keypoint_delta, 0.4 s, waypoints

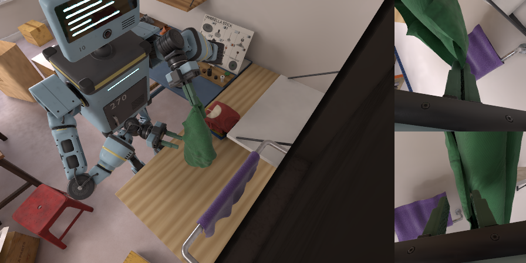R -114 784 507, 94 13 -31, 31 0 95, 36. L -34 546 516, 35 62 -70, 78 -61 -15, 2. Base. Camera 1854, -3 81 58, 100 4 0

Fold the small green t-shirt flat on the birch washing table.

R528496492 L500500500497502501504497499 B500500500
